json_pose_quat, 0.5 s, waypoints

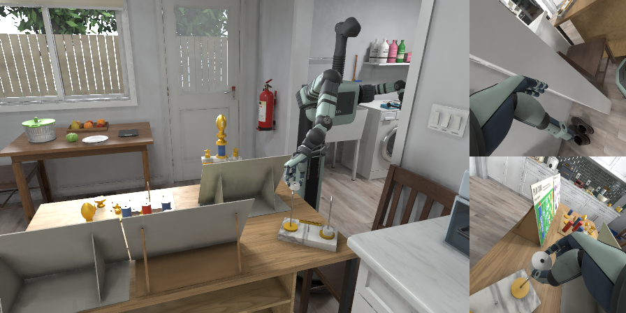R 495 -595 1013, 34 -12 -93, -32 -95 1, 20, tips 12 16 104, 12 59 105, 5 38 52, -8 36 47. L 218 401 1048, 0 1 -100, -77 64 0, 81, tips 13 10 103, 18 -89 104, 3 -90 105, -11 -90 102. Base. Camera 1333 -1274 1507, -84 42 -34, 45 89 1
{"right": {"position": [0.495, -0.595, 1.013], "rotation": [0.035, 0.970, -0.156, 0.181], "gripper": 0.020, "thumb": [0.012, 0.016, 0.104], "index": [0.012, 0.059, 0.105], "middle": [0.005, 0.038, 0.052], "ring": [-0.008, 0.036, 0.047]}, "left": {"position": [0.218, 0.401, 1.048], "rotation": [0.004, -0.426, 0.905, 0.003], "gripper": 0.081, "thumb": [0.013, 0.010, 0.103], "index": [0.018, -0.089, 0.104], "middle": [0.003, -0.090, 0.105], "ring": [-0.011, -0.090, 0.102]}, "base": [0.000, 0.000, 0.000]}

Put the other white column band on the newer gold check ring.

{"right": {"position": [0.491, -0.594, 0.906], "rotation": [0.027, 0.969, -0.158, 0.189], "gripper": 0.004, "thumb": [0.013, 0.028, 0.102], "index": [0.014, 0.048, 0.103], "ring": [-0.008, 0.035, 0.048]}, "left": {"position": [0.217, 0.401, 1.048]}}
